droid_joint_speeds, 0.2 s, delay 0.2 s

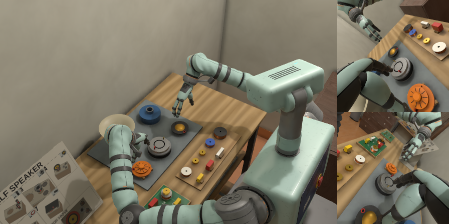R joints 54 48 -23 85 128 -108 -12, 525 -202 158, -8 4 -100, 13 99 3, 81, tips 13 -10 103, 18 89 104, 3 90 105. L joints 64 39 -38 85 114 -92 -9, 538 80 148, -1 0 -100, -11 99 0, 81, tips 13 10 103, 18 -89 104, 3 -90 105. Torso joints 238. Base. Camera -82 744 1236, 42 -58 -70, -81 -58 -1

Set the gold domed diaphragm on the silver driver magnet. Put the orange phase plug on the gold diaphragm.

[0.02, -0.02, -0.01, -0.05, -0.04, 0.00, -0.05, 0.00, 0.000, 0.000, 0.000, 0.000, 0.000, 0.000, 0.000, 0.000, 0.000, 0.00, -0.01, 0.00, -0.02, 0.00, 0.00, -0.01, 0.00, 0.000, 0.000, 0.000, 0.000, 0.000, 0.000, 0.000, 0.000, 0.000, 0.000, 0.000, 0.000, 0.00]
